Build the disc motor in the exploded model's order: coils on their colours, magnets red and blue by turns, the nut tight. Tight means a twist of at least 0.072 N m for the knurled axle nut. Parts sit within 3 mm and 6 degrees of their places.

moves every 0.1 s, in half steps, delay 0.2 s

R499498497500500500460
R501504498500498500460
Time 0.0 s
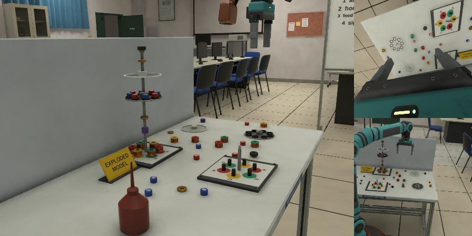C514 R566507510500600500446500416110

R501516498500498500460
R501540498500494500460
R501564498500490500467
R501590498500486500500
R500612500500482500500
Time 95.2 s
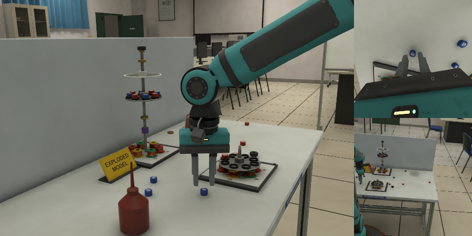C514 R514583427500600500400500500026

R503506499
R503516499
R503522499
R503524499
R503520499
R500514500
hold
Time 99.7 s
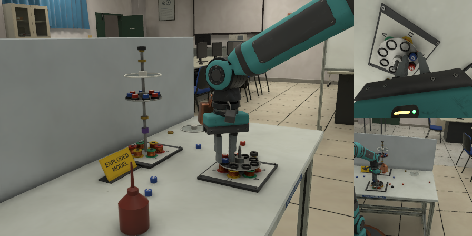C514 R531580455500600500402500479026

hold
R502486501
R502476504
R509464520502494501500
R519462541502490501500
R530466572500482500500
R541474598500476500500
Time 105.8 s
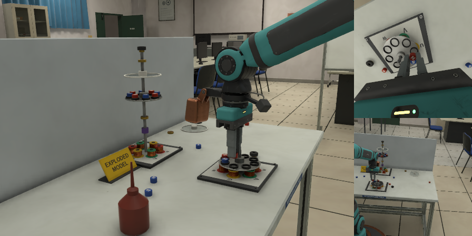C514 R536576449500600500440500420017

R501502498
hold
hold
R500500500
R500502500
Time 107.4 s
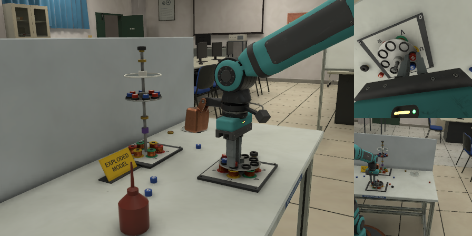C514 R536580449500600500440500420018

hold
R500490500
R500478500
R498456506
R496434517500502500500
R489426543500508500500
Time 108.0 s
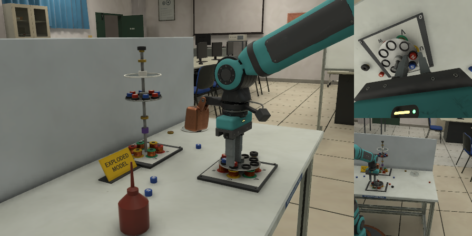C514 R536577449500600500440500420026

R477432576500514500500
R468454605500520500500
R463478624500522500500
R462502633500524500500
R462518635500524500500
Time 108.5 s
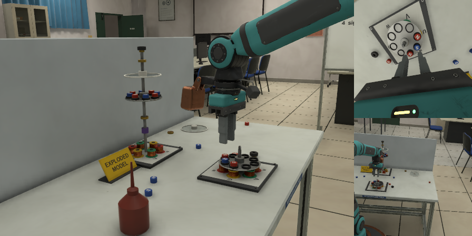C514 R531566463500600500433500426026

R461530634503524499500
R461538634503522499500
R461546630503522499500
R463550624500522500500
R468550613500520500500
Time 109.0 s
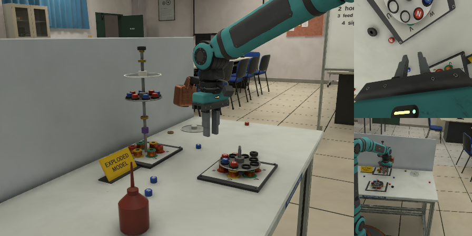C514 R523572490500600500422500438026

R473546597502518501500
R477540576502514501500
R485532552
R489520531
R496510514503502499500
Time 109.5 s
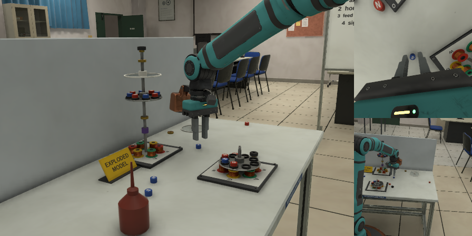C514 R517581509500600499415499447026

hold
hold
hold
R501506498500500500500
R501516498
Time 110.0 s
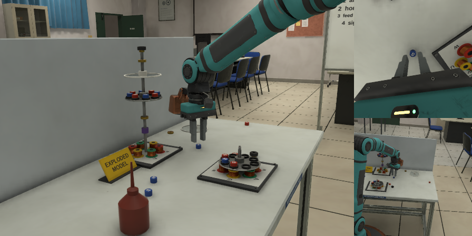C514 R517583511500600500415500448026

R501522498
R501524498
R501518498
R501512498
hold
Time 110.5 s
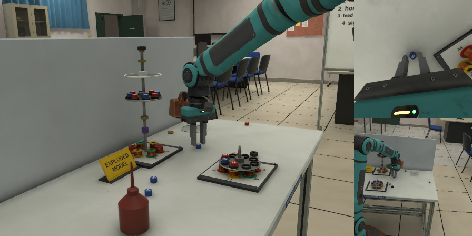C514 R517587511500600500415500448026

hold
hold
hold
R499498497500500500487
hold
hold
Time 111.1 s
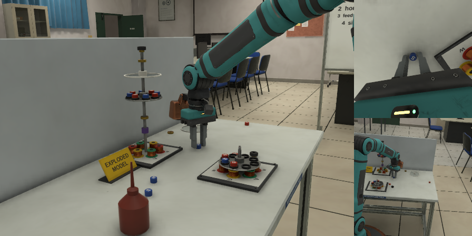C514 R517588511500600500415500448017

R501498498500500500493
R501492498
R502480497
R505466484500494500500
R514454464500486500500
R526444438500476500500
R537436414500466500500
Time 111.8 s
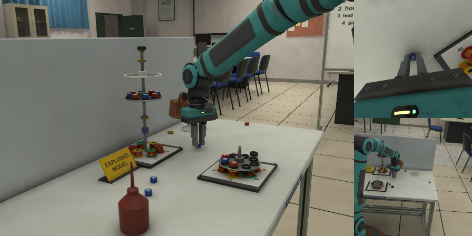C514 R517585510500600500415500447017

R544432395500460500500
R549434384500454500500
R551436381500452500500
R550442378500452500500
R550448378498452499500
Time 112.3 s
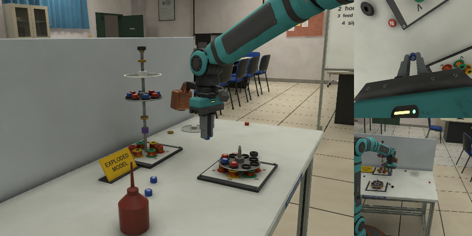C514 R525573492500600500431500428017

R552456376498452499500
R552466379497450501500
R553478377499450502500
R551500381499452502500
R548524386500454500500
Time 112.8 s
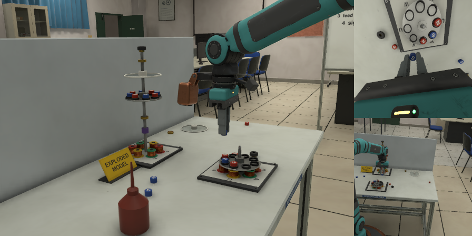C514 R535564469500600500459500409017

R540548405498462499500
R531564430498472499500
R519564455498482499500
R511554476
R506536487
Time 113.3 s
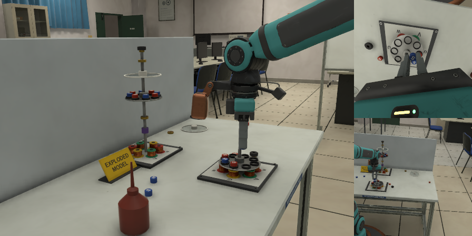C514 R543571449500600500485500401017

hold
hold
hold
hold
R500500500
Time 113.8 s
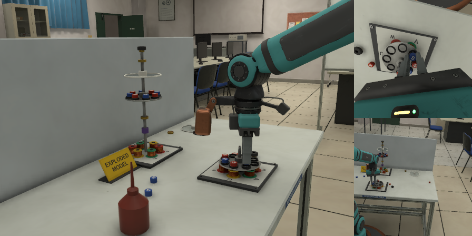C514 R544577447500600500488500401017

R500504500
R500508500
R500510500
R503510499
R503508499
hold
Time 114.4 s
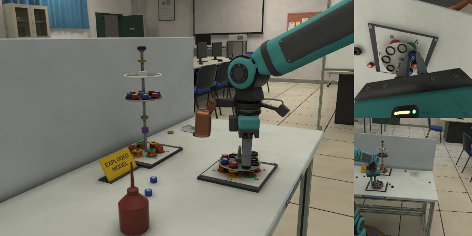C514 R543579447500600500488500401017

hold
hold
R501500498500500500510
R501500498500500500509
hold
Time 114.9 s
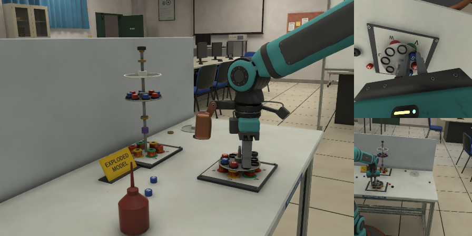C514 R544580447500600500488500401019

hold
R500494500
R500484500
R502472501
R508460513502502501500
R515456531502506501500
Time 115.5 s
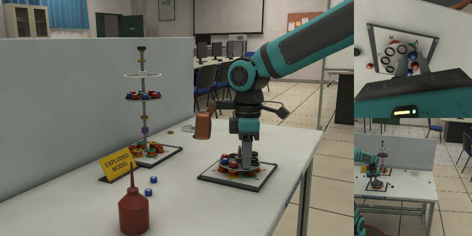C514 R543579447500600500488500401026

R528458563500512500500
R540466593500518500500
R548476617500522500500
R554484630500524500500
R555490636500524500500
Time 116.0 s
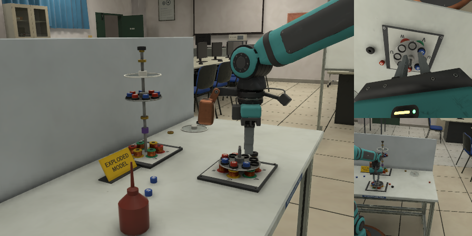C514 R548572458500600500481500402026

R553496639501524498500
R552500641501524498500
R549502641501526498500
R545504644503526499500
R542506644503526499500
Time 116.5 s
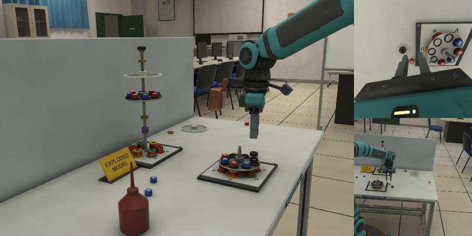C514 R558570484500600499465499406026

R540508645503526499500
R537508645501526498500
R534510643501526498500
R531512644501526498500
R528512644501524498500
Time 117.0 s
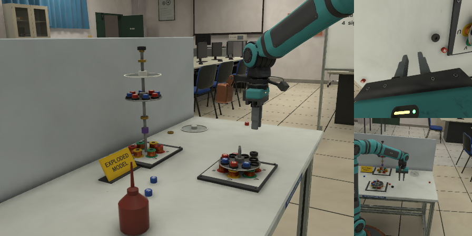C514 R565572513499600499449499414026

R525514645503524499500
R521514645503524499500
R518516645503526499500
R515516646500526500500
R514518645500526500500
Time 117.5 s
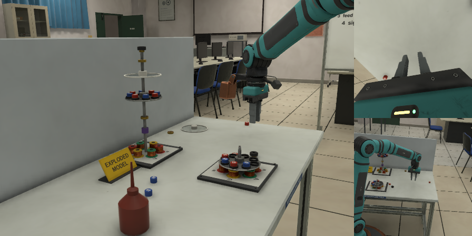C514 R570575542500600500435500424026

R511520641500524500500
R510522635503522499500
R507522621503520499500
R503522602503518499500
R502520575
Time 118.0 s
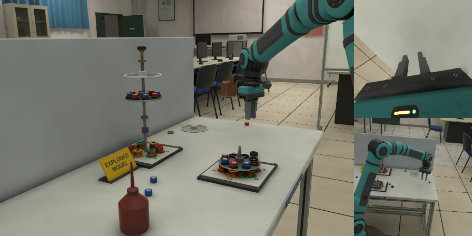C514 R573579570500600499423499436026

R502516549500508500500
R503510525
hold
R501500503
hold
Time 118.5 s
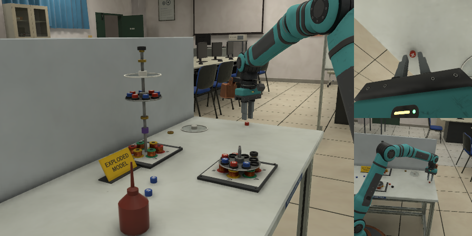C514 R573583583500600499419499442026

hold
R499506497
R499514497
R499522497
R499522497
R499516497
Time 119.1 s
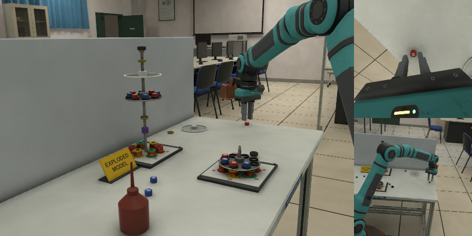C514 R573585583500600499419500442026

R499510497
hold
hold
hold
hold
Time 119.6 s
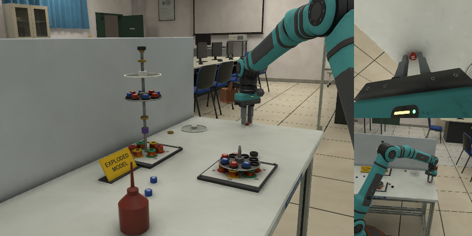C514 R573588583500600499419500442026

hold
hold
R500496496
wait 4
R501496498502502501487
hold
hold
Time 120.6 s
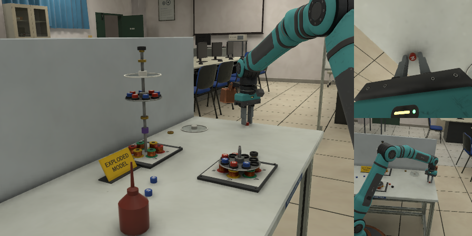C514 R573588583500600499419500442026

R501496498501500498493
R499490497
R499478497
R498462482500502500500
R494452458500508500500
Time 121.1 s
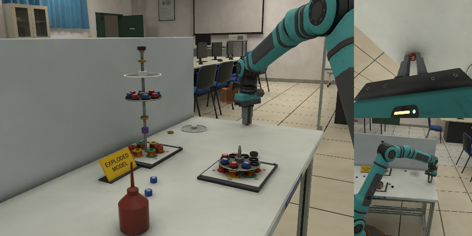C514 R573587583500600500418500443017

R488448423500514500500
R481450393500520500500
R478454372500522500500
R476462361500524500500
R477470354499526502500
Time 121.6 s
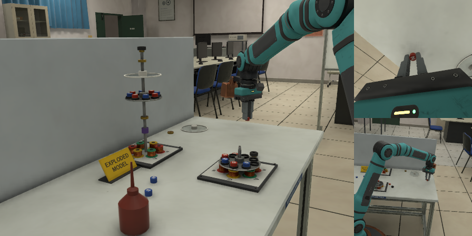C514 R571579571500600500414500449017

R474476352499528502500
R475478351499528502500
R475480351500528500500
R475482351500528500500
R475486351500528500500
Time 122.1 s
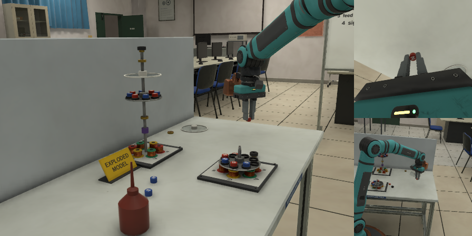C514 R566574543500600500406500466017

R475488351500526500500
R475490351497526501500
R475490351497526501500
R475492351497528501500
R475494351500528500500
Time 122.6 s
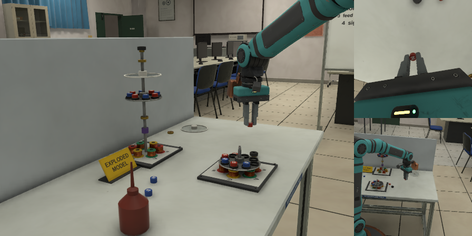C514 R561572514500600501401500484017

R476498349500528500500
R476500349500528500500
R475502351499528502500
R474506352499526502500
R475510355499526502500
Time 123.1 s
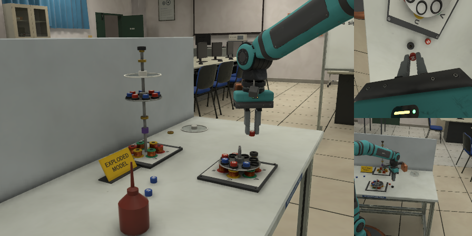C514 R556572484500600501400500503017

R477514366497524501500
R482518384497522501500
R487520410497516501500
R491520437500512500500
R493518462
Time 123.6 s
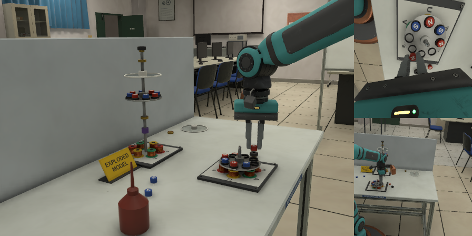C514 R551574458500600500402500520017

hold
hold
hold
R501498498
hold
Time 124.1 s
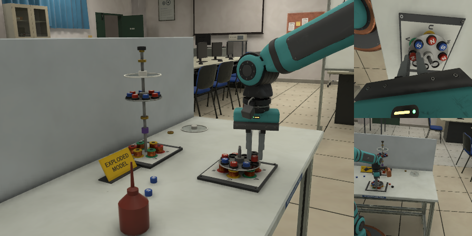C514 R550577452500600500403500524017

hold
hold
hold
hold
R502500501
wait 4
R501500498
R501502498
R500508500
R502510501
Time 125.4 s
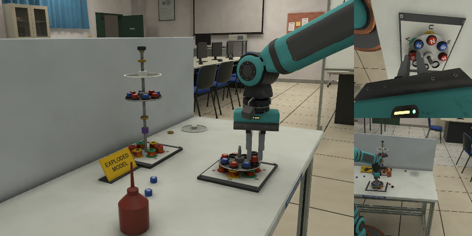C514 R550578452500600500403500524017

R502510501
R503508499
hold
hold
hold
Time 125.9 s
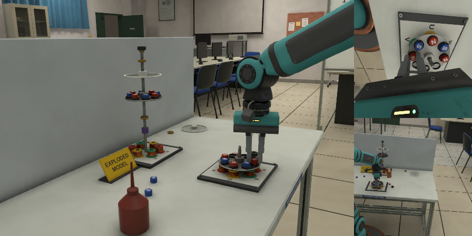C514 R550580452500600500403500524017

R500500500500500500510
R500498500500500500509
hold
R501498498
R501496498
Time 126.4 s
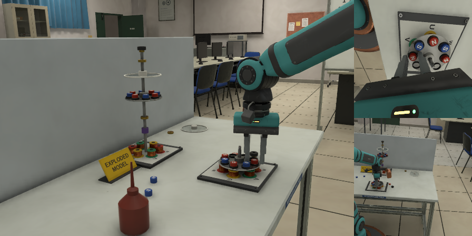C514 R550580452500600500403500524026

R501486498
R498474496
R482466488
R458462477500498500500
R426466464500496500500
R399474454
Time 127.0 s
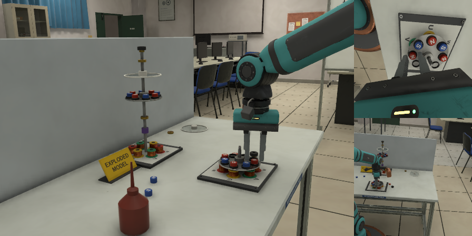C514 R549576451500600500403500524026

R378484452499494502500
R367492455499494502500
R361498465499494502500
R358504473499494502500
R357510486499494502500
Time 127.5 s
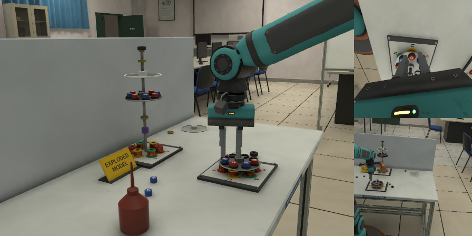C514 R528572443501600500402501520026

R357516496499494502500
R360522507499494502500
R367530514499494502500
R385534519499494502500
R408536517
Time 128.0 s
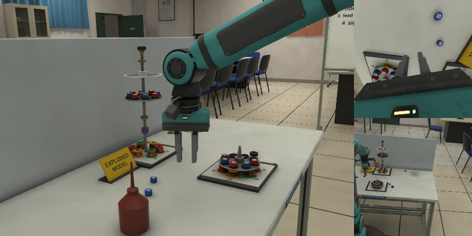C514 R500575442501600500401501516026

R438534515
R460528510
R481520504
hold
hold
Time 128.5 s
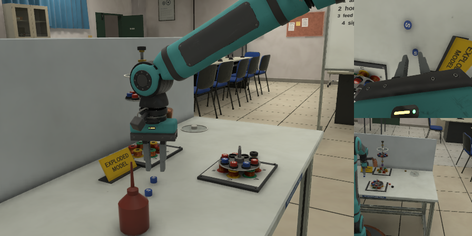C514 R484582445500600500401500514026

hold
R502498501
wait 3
R503506499
R502516501
R502524501
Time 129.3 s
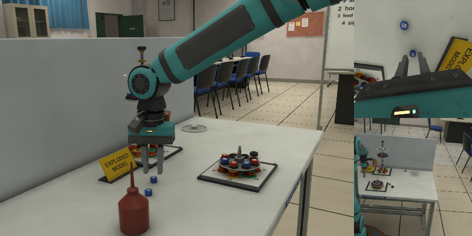C514 R483583445500600500401500514026

R502524501
R503518499
R501512498
hold
hold
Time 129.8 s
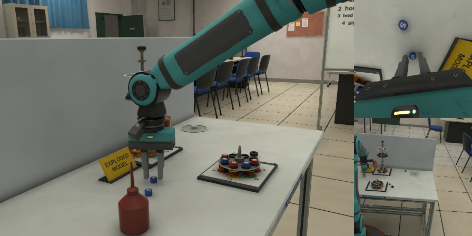C514 R484587445500600500401500514026

hold
hold
R503498499500498500487
hold
R503498499500500500493
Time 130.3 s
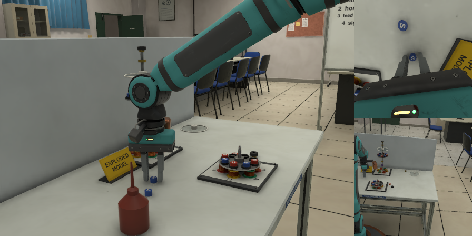C514 R483588445500600500401500514017

hold
R502492501
R502480501
R515468503502498501500
R534456506502494501500
R563448512500490500500
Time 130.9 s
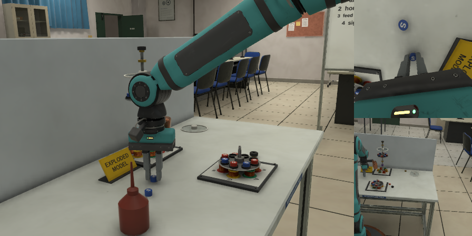C514 R484586445500600500401500514017

R588440519500486500500
R606434523500482500500
R620434525500480500500
R626436527501480498500
R629440526501480498500
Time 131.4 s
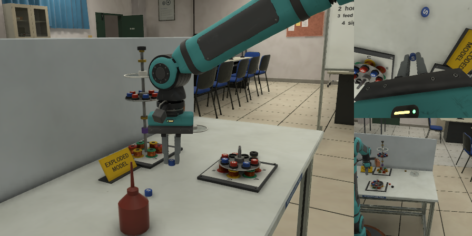C514 R500575449499600500400499504017

R630448527501480498500
R633454526501478498500
R635464528501478498500
R636478529501478498500
R632498528501478498500
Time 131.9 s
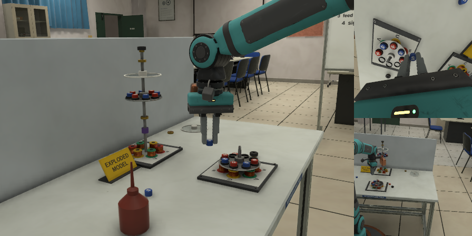C514 R526565454499600500401499490017

R624526525501480498500
R603548521501484498500
R576564516501488498500
R547564509
R526552505
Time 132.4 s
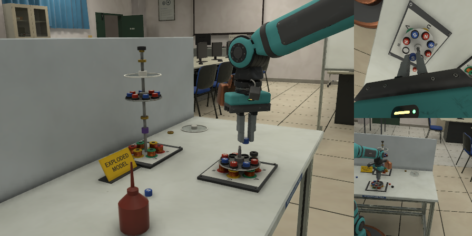C514 R548570459500600500403500477017

R513536501500498500500
hold
hold
hold
hold
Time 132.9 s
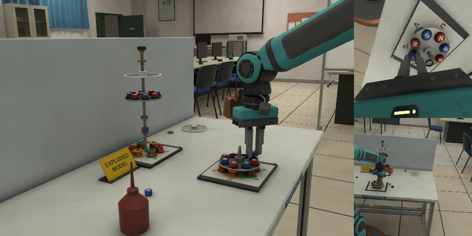C514 R551577460500600500403500475017

R501502498
R499506497
R499510497
R501510498
R500510500
R500508500
